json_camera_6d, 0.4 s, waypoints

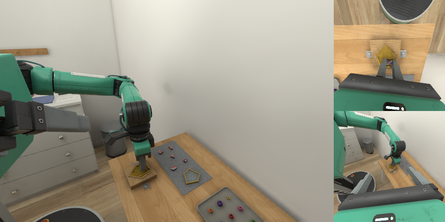R -167 33 194, 9 15 98, 96 -28 -4, 110. L -88 192 546, 0 89 45, -34 -42 84, 17. Camera 453, 0 -89 -45
{"right": {"position": [-0.167, 0.033, 0.194], "rotation": [-0.269, -0.948, 0.171, 0.959, -0.280, -0.043], "gripper": 0.110}, "left": {"position": [-0.088, 0.192, 0.546], "rotation": [-0.942, 0.155, -0.298, -0.336, -0.421, 0.842], "gripper": 0.017}}

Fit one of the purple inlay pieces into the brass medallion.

{"right": {"position": [-0.167, 0.033, 0.194], "rotation": [-0.270, -0.947, 0.172, 0.959, -0.281, -0.043], "gripper": 0.110}, "left": {"position": [-0.088, 0.189, 0.544], "rotation": [-0.942, 0.155, -0.299, -0.337, -0.421, 0.842], "gripper": 0.032}}
